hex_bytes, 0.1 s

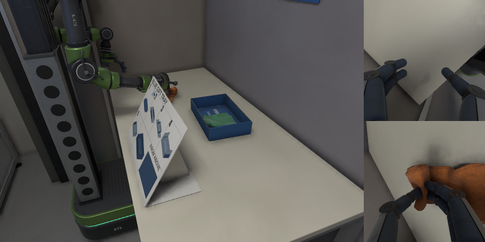R -103 582 1277, 16 74 65, -18 67 -72, 3, tips 0 -12 145, 12 9 147, -12 9 148. L -404 512 1369, 34 93 15, -59 34 -74, 66, tips 0 42 146, 12 -41 146, -12 -41 147. Base. Camera 625, -2 53 85, 100 4 0

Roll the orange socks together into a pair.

8027F97FB800800800FFF80080080080080080080080080080080080080080080078B800800800800800800800800800800800800
